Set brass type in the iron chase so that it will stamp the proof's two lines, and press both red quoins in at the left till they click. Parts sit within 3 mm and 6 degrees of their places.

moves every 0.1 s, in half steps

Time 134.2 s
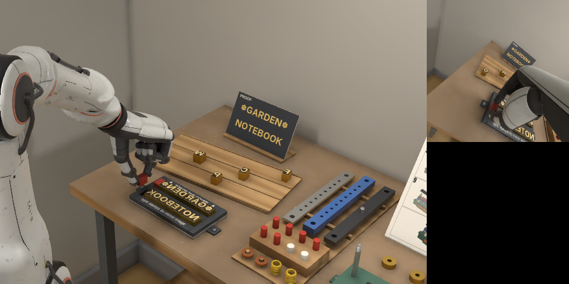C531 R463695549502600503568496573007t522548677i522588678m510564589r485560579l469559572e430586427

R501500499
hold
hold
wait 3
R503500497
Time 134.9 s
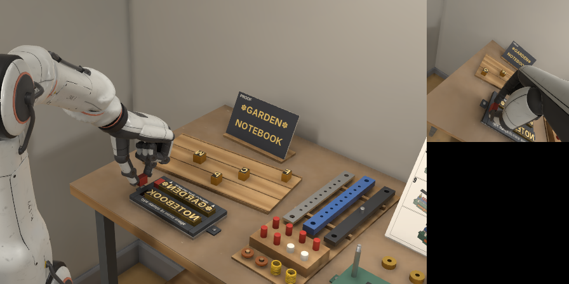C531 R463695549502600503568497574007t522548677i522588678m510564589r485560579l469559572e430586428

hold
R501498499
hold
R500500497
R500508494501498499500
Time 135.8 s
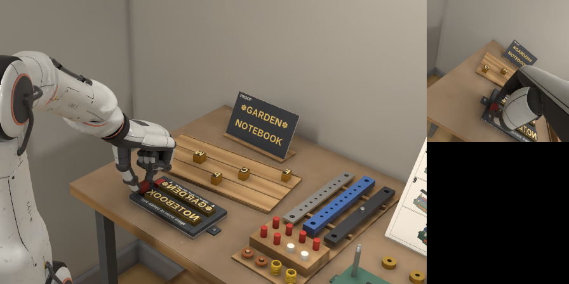C531 R464699547503600504566495575007t521547676i522587678m510564589r486561579l469559572e430586427

R507500493
R507498493
R506500494
R504504496
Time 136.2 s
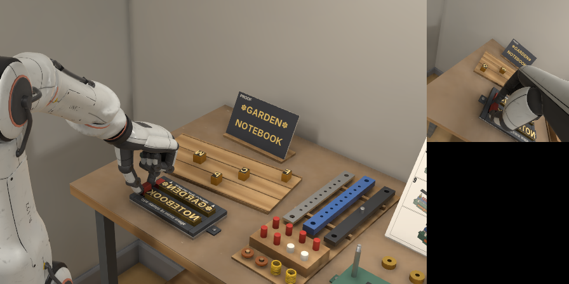C531 R466699546503600505566495575007t521547676i522587678m510564589r486561579l469559572e429586426

R500508497
R499508499
R500504500
Rt501513497i502489497
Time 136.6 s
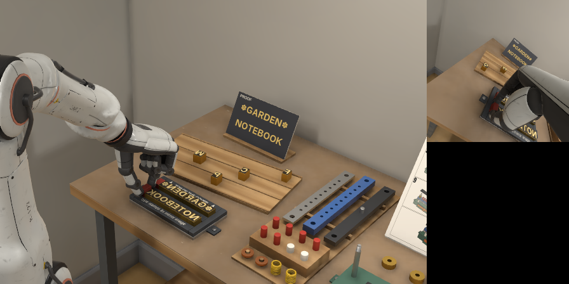C531 R465700546503600505566495575007t521548676i522587678m510564589r486561579l469559572e430586427

hold
hold
R500502497t501507498i501493498
R500506497t500500499i500499500
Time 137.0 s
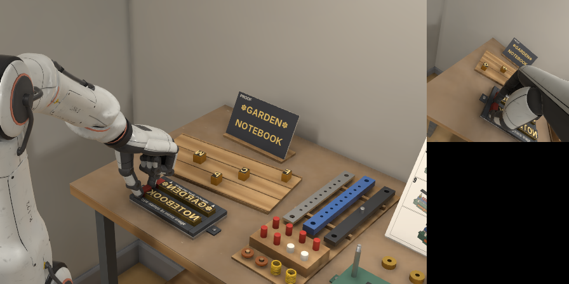C531 R465701546503600504566495575007t521548677i522588678m510564589r486561579l469559572e430586427

Rt500499500i500501500
Rt500498500i500501500
R501500499t500497500i500501499
R500496497t500496500i499502499
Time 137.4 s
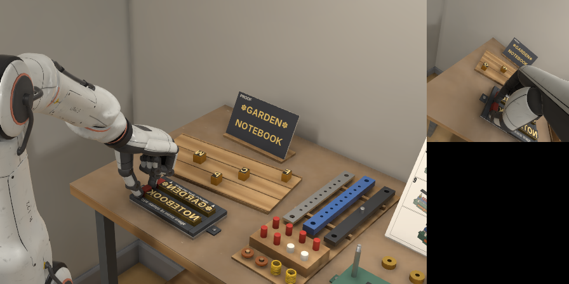C531 R465701546502600504566495575010t520546676i522590678m510564589r486561580l469559572e430586427

R500484497503500503500t500489501i499507500m500500503r500499502l500499502
R503474497504500507500t501491500m500498509r500497509l501497507
R504474496508500514500t501494500i500503500m500499506r500499507l501498505
R507480496514500520500m499499509r500499504l502496505
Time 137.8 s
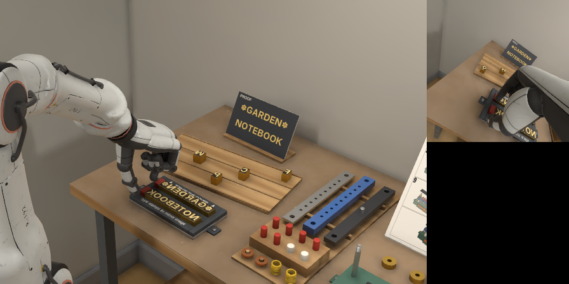C531 R465696546495599509567497575021t521537676i521596678m510562596r486559587l469557578e429586424

R507488496511500514500i500499500m499500508r500500503l501498504
R504492499506500506500l501498504
Rr500500503
R501500499m500500502r500500503l501500502
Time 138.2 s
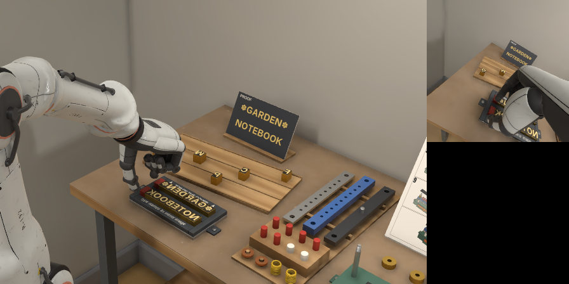C531 R466695546490599513567497575021t521537676i521597678m509562604r486558590l470554582e427587421

Rm500500502r500500503l500501502
hold
Rr500499502l500501501
Rt517508500i500506501m500501503r500499502
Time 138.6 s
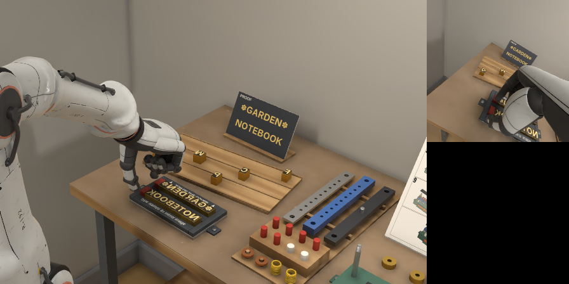C531 R466695546490599513567497574021t522537676i522597678m509562605r486558593l470555584e427587421

Rt553532490i499547497m498512541r499499522l501499506
Rt571559470i504580481m495569573r496527563l497506536
Rt554579447i516592461m495632549r489596571l483552563
Rt507582437i512555469m498634503r491638528l478607539
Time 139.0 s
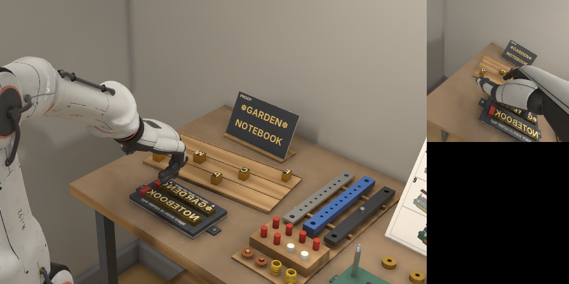C531 R466695546490599513567497574046t600606638i531688653m504660679r479615671l468582640e427587422

Rt484556455i511523483m502583472r494612488l478606503
Rt491523478i504505495m503523486l484563478
Rt499500500i499490510m501497502r500510492l497516489
Rt500479516i489451532m499447524r501475515l499494504
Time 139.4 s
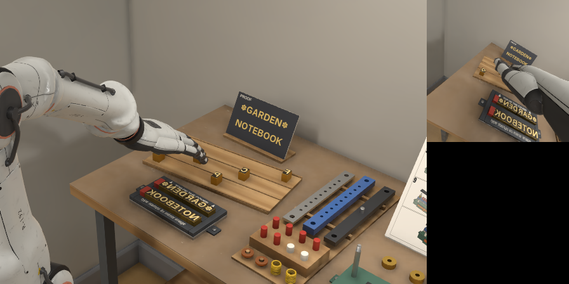C531 R466695546490599513567497574034t587642608i535693650m506703659r476696648l445668628e427587421

Rt484461521i487404538m500381504r505409520l505452521
Rt466445513i492391521m503369454r509369474l517402498
Rt451438493i499419502m504414430r509395429l522401455
Rt463455489i501461494r505452435l512440439
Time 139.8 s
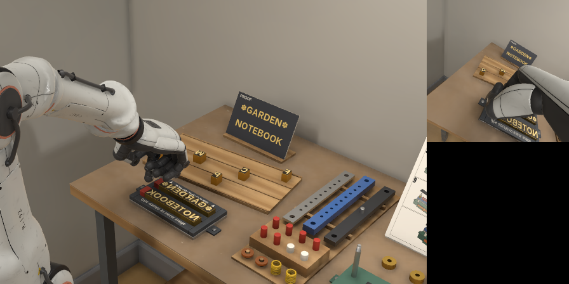C531 R466695546490599513567497574000t552588624i524582680m508566626r484563629l460569628e427587422

Rt481477491m501496482l507485462
Rt492494496i500495499m500499494r500500491l504499490
Rt497498498i500497499l501500495
R499502499t497498499r500501495
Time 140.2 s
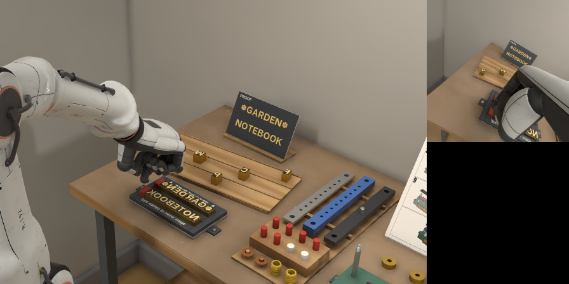C531 R466695546490599513567497574000t531563614i524567677m509562606r486557595l468554587e427587421

R499504499
R500506497
R500506497
R501506499
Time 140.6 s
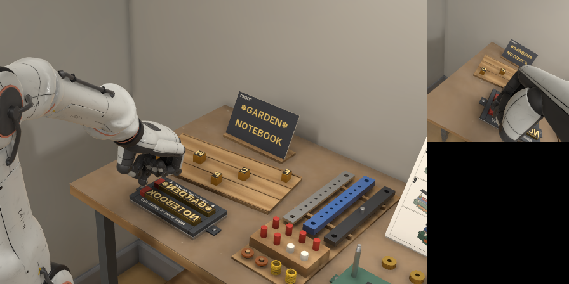C531 R466697546490599513567497574000t530562614i525566676m509562606r486557594l468555585e427586422

R500508500
R501512499
R500514497
R500516497
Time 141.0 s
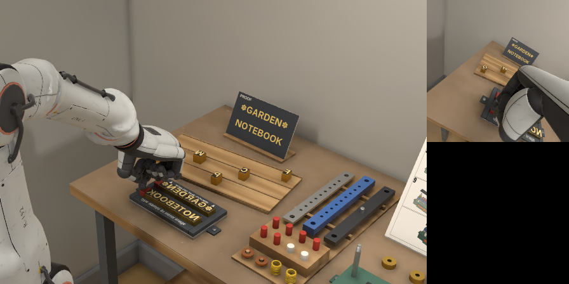C531 R466699546490599513567497574000t530562614i525565676m509562606r486557594l468555585e428586423

R500518500
R499526499
R499534496i499503501
R499534496499500501500
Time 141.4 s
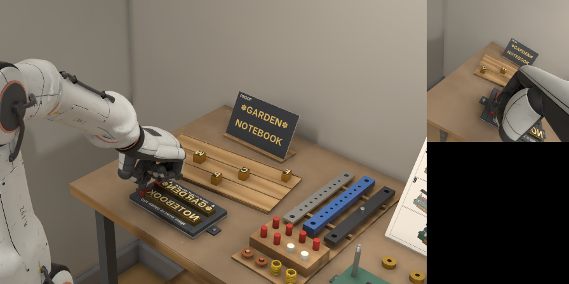C531 R466700546491599514567495575000t530561614i525562675m509562606r486557594l468555585e428586424

Ri499508503
hold
Ri499506502
R494532494i499508503
R496516496i499509503
R496498496
